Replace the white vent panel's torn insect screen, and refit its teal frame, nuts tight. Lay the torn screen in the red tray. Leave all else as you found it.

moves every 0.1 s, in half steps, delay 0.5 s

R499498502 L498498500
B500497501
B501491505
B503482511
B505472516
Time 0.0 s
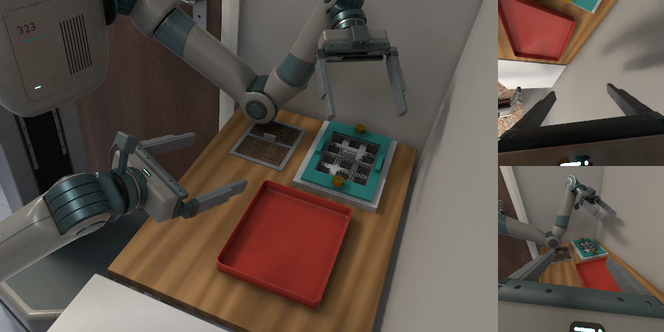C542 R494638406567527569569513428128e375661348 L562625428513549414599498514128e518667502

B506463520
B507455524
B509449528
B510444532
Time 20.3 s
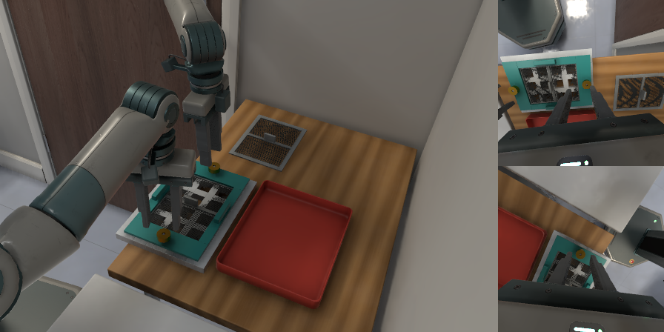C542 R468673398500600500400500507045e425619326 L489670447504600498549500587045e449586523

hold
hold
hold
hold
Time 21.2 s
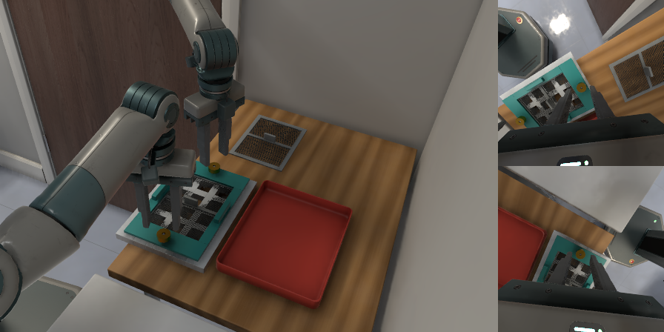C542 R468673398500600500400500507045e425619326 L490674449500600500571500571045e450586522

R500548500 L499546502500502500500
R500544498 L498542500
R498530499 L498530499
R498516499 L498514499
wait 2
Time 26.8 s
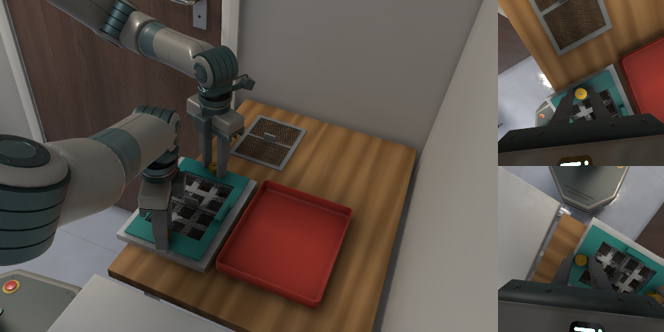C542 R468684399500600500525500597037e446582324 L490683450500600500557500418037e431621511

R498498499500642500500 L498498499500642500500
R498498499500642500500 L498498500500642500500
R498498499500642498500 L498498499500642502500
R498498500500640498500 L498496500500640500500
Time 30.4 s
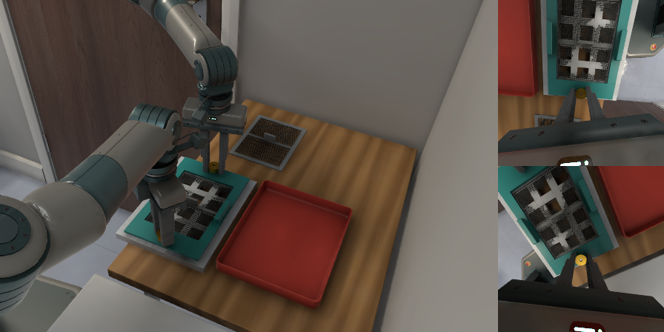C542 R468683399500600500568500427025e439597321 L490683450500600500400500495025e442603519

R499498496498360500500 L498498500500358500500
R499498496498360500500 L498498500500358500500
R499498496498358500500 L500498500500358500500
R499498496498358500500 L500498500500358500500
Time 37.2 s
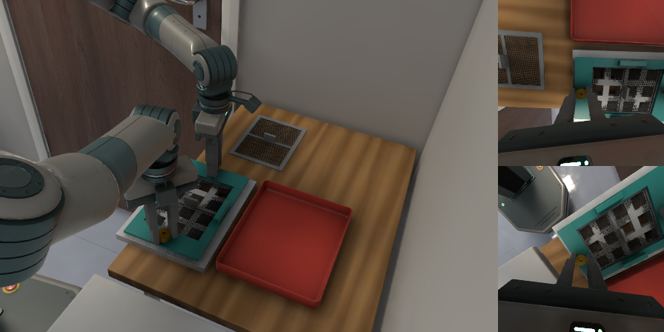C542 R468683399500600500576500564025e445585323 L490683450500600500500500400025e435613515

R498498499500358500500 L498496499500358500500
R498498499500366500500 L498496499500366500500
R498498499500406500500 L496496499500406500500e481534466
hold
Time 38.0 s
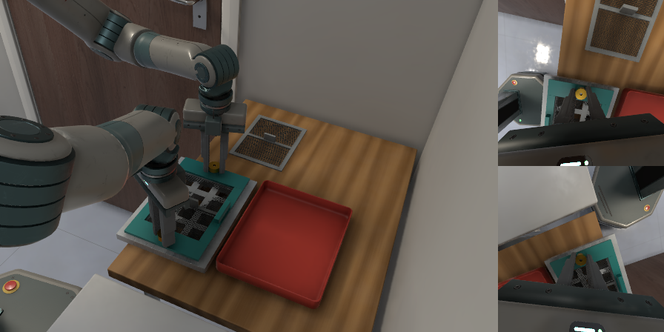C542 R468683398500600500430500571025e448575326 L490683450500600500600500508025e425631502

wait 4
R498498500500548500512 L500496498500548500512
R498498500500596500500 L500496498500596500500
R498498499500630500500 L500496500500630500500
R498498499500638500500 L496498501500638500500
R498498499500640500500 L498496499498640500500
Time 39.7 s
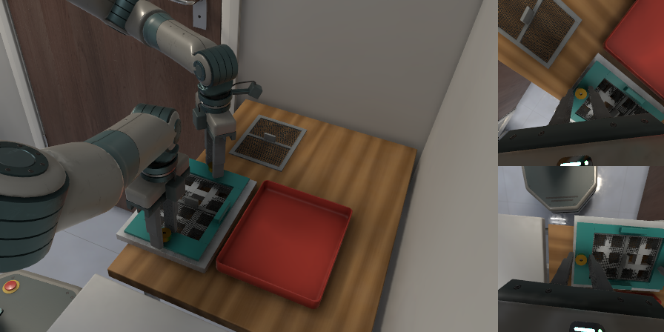C542 R468683399500600500564500577037e445584323 L490683450501600500517500401037e434615514

R498498500500640498500 L498498499500642500500
R498498499500642498500 L498498499500642500500
R498498499500642500500 L498498499500640500500
R498498499500642498500 L498496500500640500500
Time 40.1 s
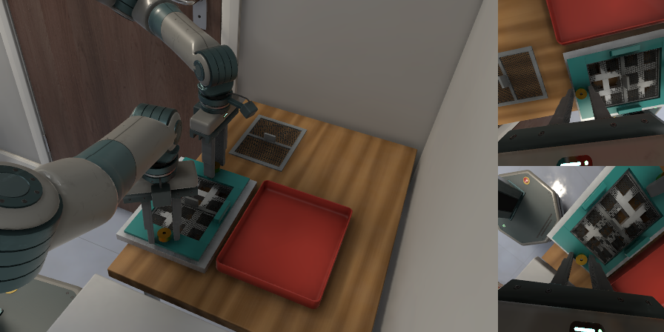C542 R468683398499600500600501501037e443590322 L490683450500600500436500423037e439608517

R498500500500642498500 L498496499500642500500
R498500500500640498500 L498496499500642500500
R498498499500640498500 L498498500500642500500
R498498499500642498500 L498498500500640500500
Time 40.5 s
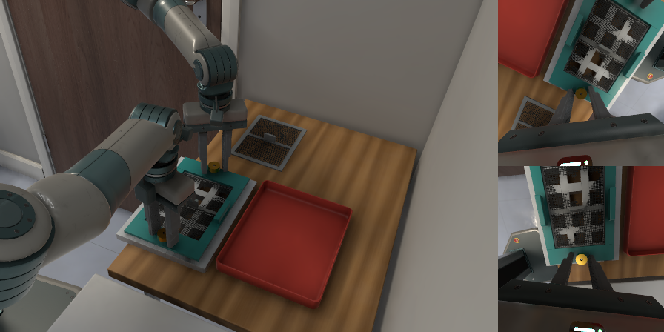C542 R468683398499600500566500425037e439597321 L490683450500600500400500499037e442602519

R498498499500642498500 L498498499500642500500
R498498499500642500500 L498496499500642500500
R498498499500638500500 L498496499500640500500
R498500499500626500500 L498496499500626500500
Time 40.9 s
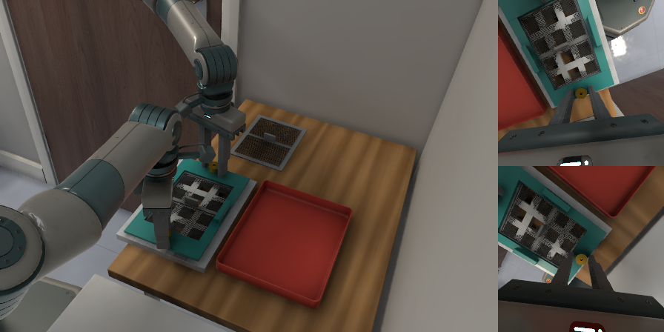C542 R468683399500600500485500401037e435605321 L490683450500600500434500576037e445597520

R498500499500610498500 L500498498500610500500
R498498499500586498500 L498498499500586500500
R498498500500560498480 L498498500500560500480
R498498500500520500500 L498498500500520500500
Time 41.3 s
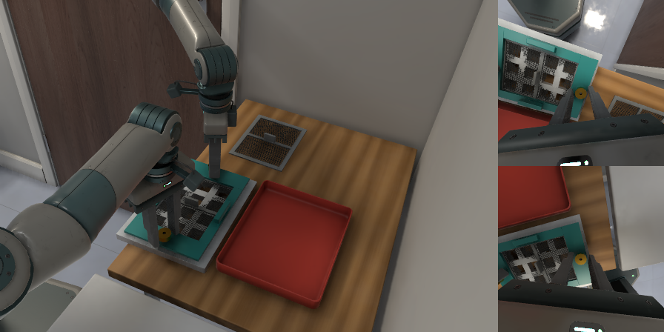C542 R468683399499600500415500447037e429613323 L490683450500600500515500599037e448593520

R498498499498482500500 L498498499500482500500
R498498499498444500500 L500498500500444500500
R498498499500418500500 L500498498500418500500
R498498499500392500500 L498498499500392500500e494512500
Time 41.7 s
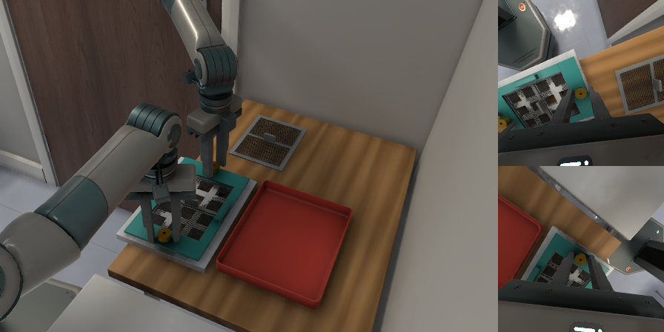C542 R468683398500600500400500501037e424619325 L490683450500600500566500575028e449590520

R498498499500374500500 L498498499500374500500
R498498499500364500500 L498498499500364500490
R497498497500360500500 L498498499500360500500
R497498497500360500500 L498498499500358500500
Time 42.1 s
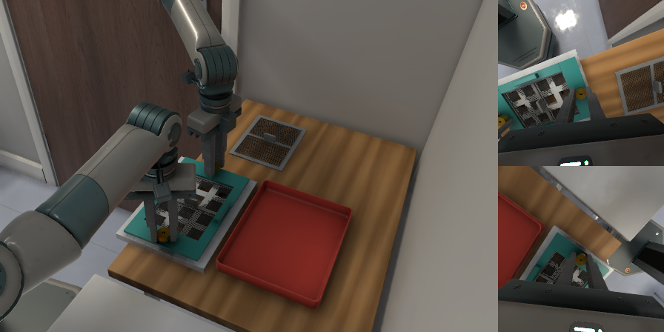C542 R468683399500600500403500477025e427617324 L490683450500600500546500589025e449592520

R497498497500358500500 L498496499500358500500
R497498497500358500500 L498498500500358500500
R497498497500358500500 L498498500500358500500
R497498497500360500500 L498498500500358500500
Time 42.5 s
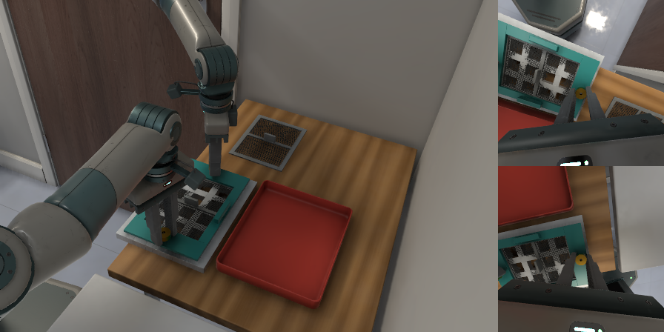C542 R468683399500600500448500414025e432608322 L490683450500600500469500595025e447595520

R497498497500360500500 L498498500500358500500
R497498497500358500500 L498498500500358500500
R497498497500358500500 L498498500500358500500
R497498497498358500500 L498498500502358500500
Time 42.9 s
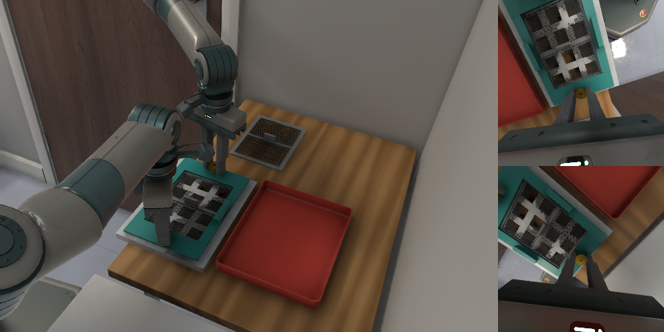C542 R468683399500600500532500405025e437600321 L490683450500600500407500538025e444599519

R499498496498358500500 L498498500500358500500
R499498496498358500500 L498498500500358500500
R499498496500358500500 L498498500500360500500
R499498496500358500500 L498498499500360500500
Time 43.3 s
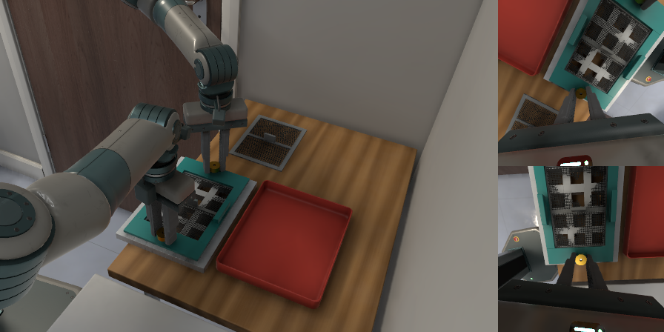C542 R468683399500600500593500463025e441592321 L490683450500600499411500453025e441605518

R497498497500358500500 L498498499500358500500
R497498497500360500500 L498498499500358500500
R497498497500360500500 L500498498500358500500e478542471
R497498497500358500500 L500498498500358500500
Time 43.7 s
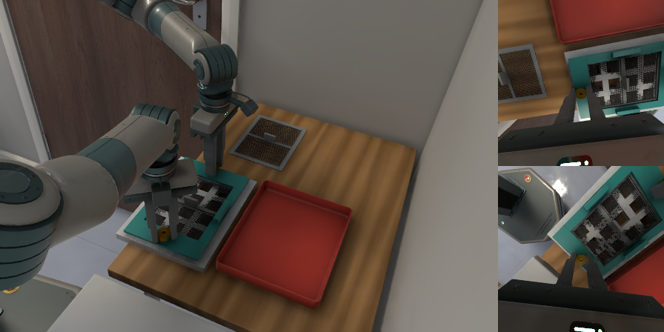C542 R468683399500600500589500547025e444586322 L490683450500600500478500402025e437611516

R497498497500358500500 L498498499500358500500
R498498499500358500500 L498498499500358500500
R498498499500366500500 L498498499500366500500
R498498499500406500500 L498498499500406500500
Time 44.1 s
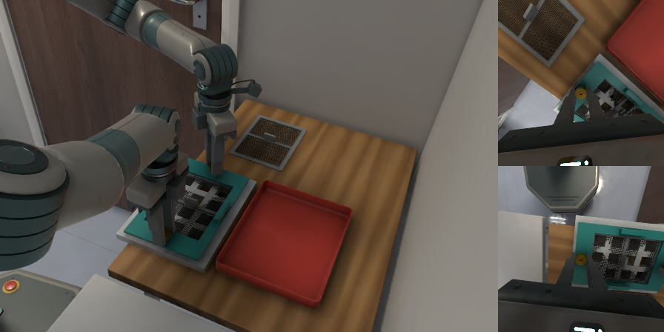C542 R468683399500600500522500597025e446580324 L490683450500600500560500420025e432619512

R498498499500452500500
hold
hold
hold
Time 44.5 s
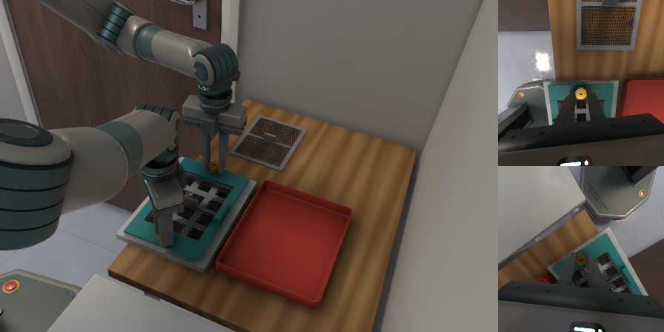C542 R468683399499600500441500581025e448576326 L490683450500600500600500493025e426628505

hold
hold
hold
L498500499
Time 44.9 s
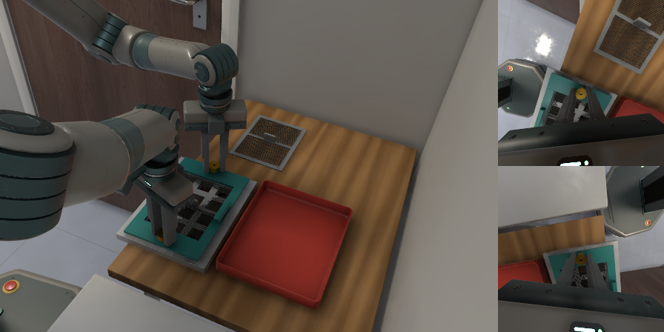C542 R468683399499600500425500567025e448575326 L490683450500600500599500514025e425631502

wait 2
R498498499500548498512 L498500499500548500512
R498498499500596498500 L498500499500596500500
R498498499500630498500 L500498500500630500500
R498498499500638500500 L498496500500638500500
R498498499500640500500 L498496500500640500500
R498498499500642500500 L498498499500642500500
R498498499500642500500 L498498499499642502500
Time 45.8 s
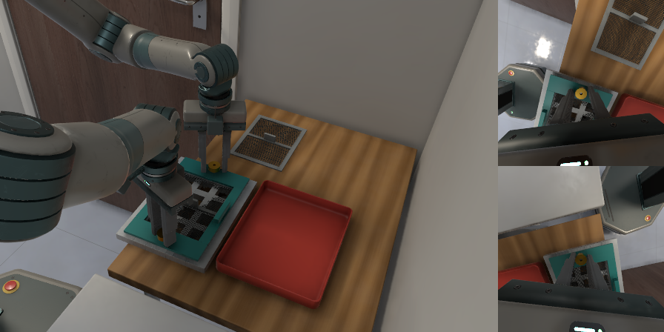C542 R468683399500600500444500583037e448576326 L490683450500600500599500489037e427628505

R498498499500642498500 L498496499499642502500
R498498499500642498500 L498496500500640500500
R498498500500642498500 L498498499500640500500
R498500500502642500500 L498498499500640500500
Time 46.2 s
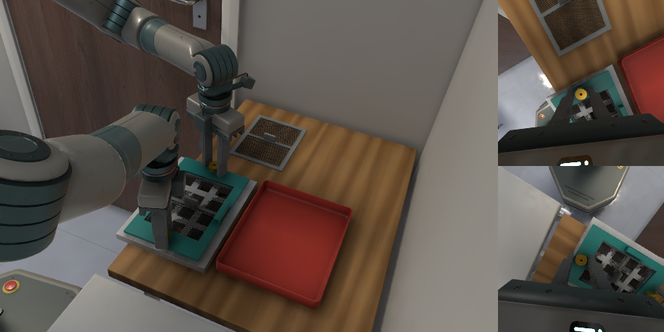C542 R468683399499600500525500597037e446581324 L490683450501600501557500418037e432619512

R498498499501640498500 L498496500500642500500
R498498499500640498500 L498496499500642500500
R498498499500640500500 L498496499500642500500
R498500499500642500500 L498498499500640500500
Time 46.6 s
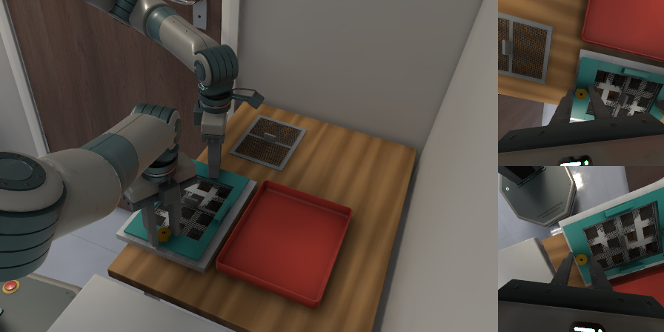C542 R468683399499600500590501543037e444586322 L490683450500600500475500403037e437611516

R498500499500642500500 L498498499500640500500
R498498500500642498500 L498498500500642500500
R498498499500642498500 L498496499500642500500
R498498499500642498500 L498496499500642500500
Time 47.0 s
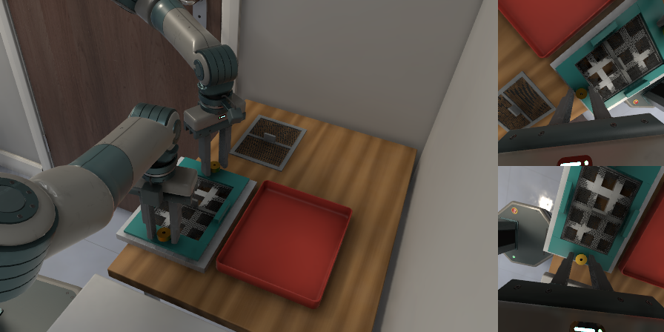C542 R468683399500600500592500460037e441593321 L490683450500600500410500457037e441605518

R498498499500638500500 L500496498500638500500
R498498499500626500500 L498498500500626500500
R498500499500610500500 L498498500500610500500
R498500499498586499500 L498498499500586500500
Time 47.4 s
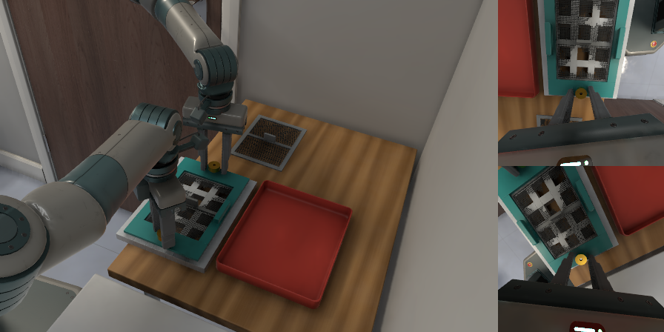C542 R468683399500600500528500404037e437600321 L490683450500600500409500541037e444599519

R498498499498560499480 L498498499500560500480
R498498500500520498500 L498498499500520500500
R498498499500482500500 L498498500500482500500
R498498499500444500500 L498498500500444500500
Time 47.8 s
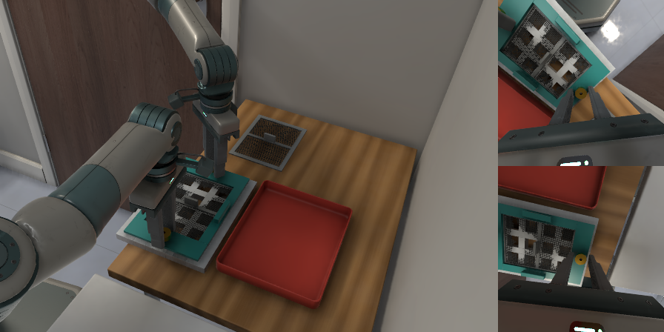C542 R468683399499600501452500412037e433608321 L490683450500600500464500593037e446595520

R498498499500418500500 L498496500500418500500e496508499
R498498499500392500500 L498496500500392500500
R498498499500374500500 L500498500500374500500
R498498499500364500500 L500498498500364500500
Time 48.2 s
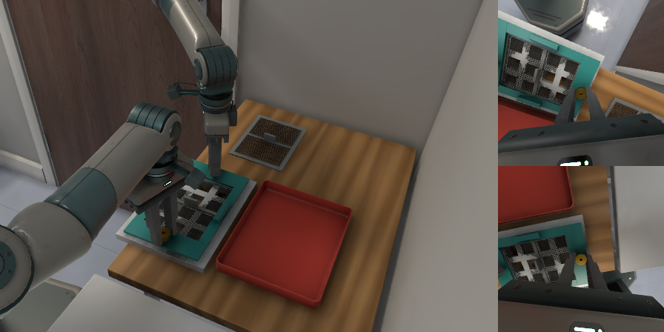C542 R468683399500600500435500424025e431610322 L490683450500600500484500599025e447594520

R498498499500360500500 L500496498500360500500
R497498497500360500500 L498496499500358500500
R498498499500358500500 L498496499500358500500
R498498499500358500500 L498498499500358500500
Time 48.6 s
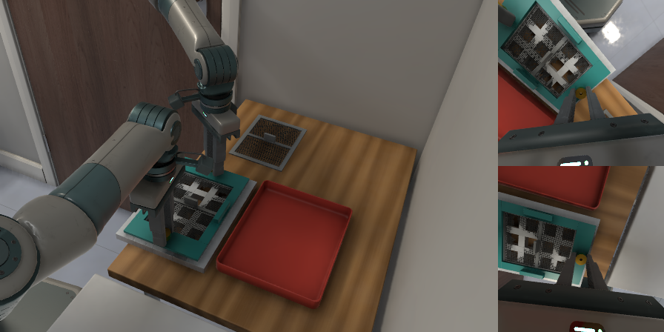C542 R468683399500600500490500401025e435604321 L490683450500600500431500572025e446597520

R498498499500358500500 L498498499500358500500
R498498499500360500500 L498498499500360500500
R498498499500360500500 L498498499500360500500
R498498499500358500500 L498498499500358500500
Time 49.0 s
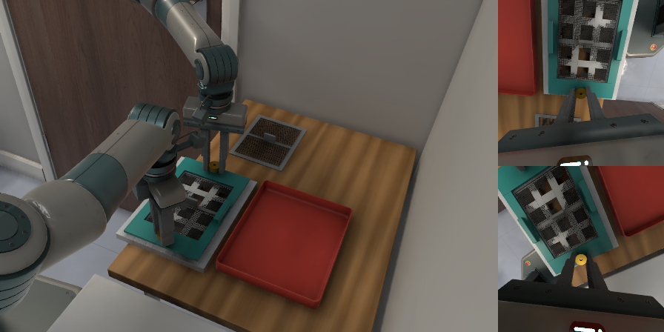C542 R468683399500600500569500427025e440596321 L490683450500600500400500495025e443602519

R497498497500358500500 L498498499500358500500
R497498497498358500500 L498498499500358500500
R497498497498358500500 L498498499500358500500
R497498497498358500500 L498498500500358500500
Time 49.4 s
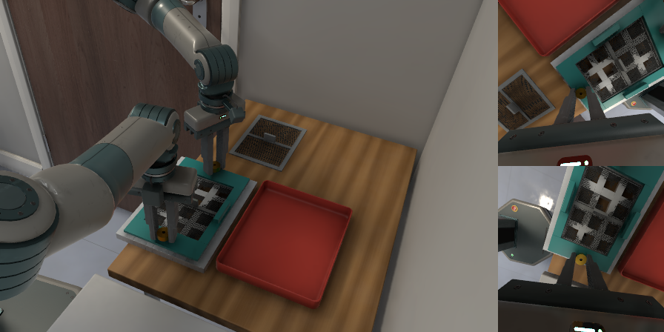C542 R468683399500600500600500505025e443589321 L490683450500600500439500421025e439607517

R500498498500358500500 L498498500500360500500e477542473
R500498498500360500500 L498498500502360500500
R500498498500360500500 L498498500502358500500
R497498497500358500500 L498498500502358500500
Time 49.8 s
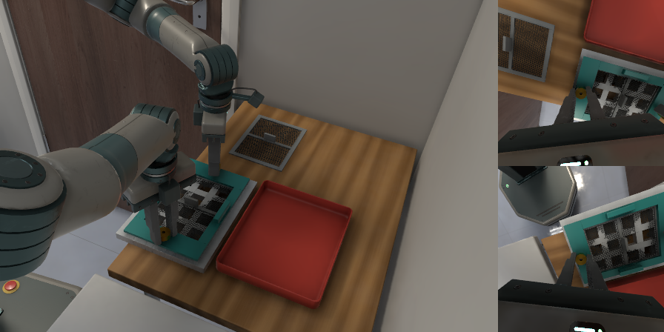C542 R468683399500600500561500579025e445583323 L490683450500600500521500402025e435615514

R497496497498366500500 L498496500500366500500
R497490497498406499500 L498490500500406500500
R497484497 L498484500
R497484497500484500500 L498484500
